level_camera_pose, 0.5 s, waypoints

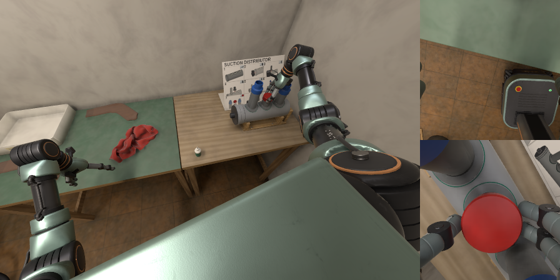R 326 516 632, -20 98 10, 30 -3 95, 53, tips 0 -34 144, 12 35 146, -12 36 146. L -511 594 212, -4 100 8, 91 0 41, 126, tips 0 75 145, 12 -74 147, -12 -74 147. Base. Head -24 56. Camera 713, 0 83 55, 100 0 0
R581629408480598510530497595053t500500500i500500500m500500500 L372649303496600508591500541126t500500500i500500500m500500500 B500500500 E500500

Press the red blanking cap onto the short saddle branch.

R583620407480597512530495595068t500492501i500507500m500506500 L372648303496600508591500541126
